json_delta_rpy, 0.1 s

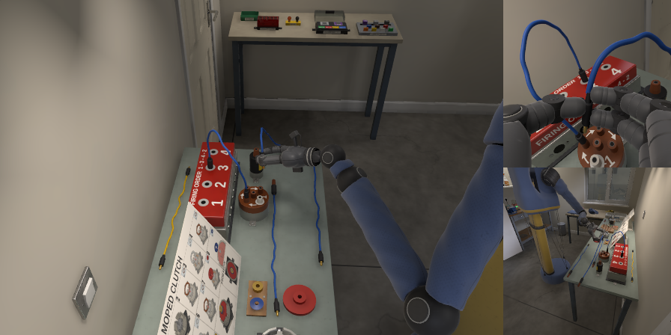R 189 -904 252, 12 -92 -37, -93 3 -36, 3, tips 0 -12 156, 15 12 159, -15 13 160. Base. Camera 1105 -270 1193, -60 -44 -66, -59 81 -1

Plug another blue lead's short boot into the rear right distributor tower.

{"arm": {"position": {"x": -1.1, "y": -6.3, "z": -4.6}, "rotation": {"roll": -2.6, "pitch": 1.9, "yaw": 3.2}, "grip": 0.00}}
